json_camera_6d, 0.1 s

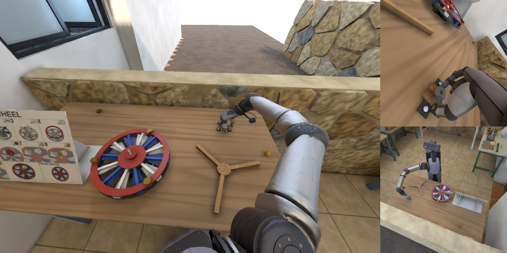R 195 3 718, 0 70 72, -100 -5 5, 12, tips 14 22 91, 15 55 92, 5 38 53, -8 35 48. Base. Head -26 46. Camera 541, 0 -70 -72
{"arm": {"position": [0.195, 0.003, 0.718], "rotation": [-0.076, 0.715, -0.695, -0.997, -0.054, 0.053], "gripper": 0.012, "thumb": [0.014, 0.022, 0.091], "index": [0.015, 0.055, 0.092], "middle": [0.005, 0.038, 0.053], "ring": [-0.008, 0.035, 0.048]}, "base": [0.000, 0.000, 0.000], "head": [-0.448, 0.798]}

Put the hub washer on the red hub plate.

{"arm": {"position": [0.184, -0.028, 0.678], "rotation": [-0.075, 0.715, -0.695, -0.997, -0.053, 0.052], "gripper": 0.009, "thumb": [0.014, 0.023, 0.090], "index": [0.015, 0.051, 0.090], "middle": [0.005, 0.037, 0.056], "ring": [-0.008, 0.035, 0.049]}, "base": [0.000, 0.000, 0.000], "head": [-0.447, 0.798]}
